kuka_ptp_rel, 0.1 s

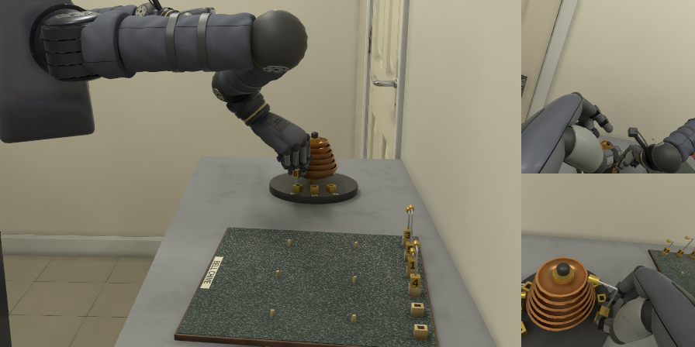R joints 96 43 -117 125 45 -92 157, 500 -205 63, 30 17 -94, 49 -87 0, 2, tips 16 34 124, 16 58 126, 7 45 63, -10 43 56, -22 42 51. L joints 68 70 -66 130 117 -14 30, 435 69 311, -14 -92 -36, -91 27 -33, 11, tips 15 -28 124, 15 -65 126, 6 -43 74, -10 -40 67, -21 -39 59. Torso joints 698. Base. Camera -248 -1460 491, 45 85 -29, 88 -47 0

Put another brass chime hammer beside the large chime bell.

R: PTP_REL {A1 -0.06, A2 0.13, A3 -0.08, A4 0.11, A5 -0.16, A6 0.02, A7 0.05}
R: GRIP(0.3)
L: PTP_REL {A1 0.14, A2 0.02, A3 -0.12, A4 0.08, A5 -0.17, A6 0.06, A7 0.20}
L: GRIP(11.6)
